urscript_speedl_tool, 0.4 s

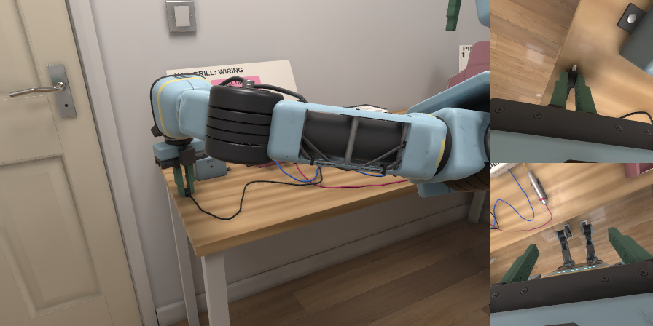R 532 3 793, 0 100 0, 98 0 22, 110. L -158 334 668, 0 100 0, 83 0 56, 13. Base. Camera 1132, -2 38 92, 100 5 0

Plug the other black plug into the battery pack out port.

speedl(in_tool([0.000, 0.000, 0.000, 0.00, 0.00, 0.00]), a=5) # right
rq_move(0) # right
speedl(in_tool([-0.001, 0.022, -0.037, 0.00, 0.00, 0.04]), a=5) # left
rq_move(255) # left
set_base([0.000, 0.000, 0.000])
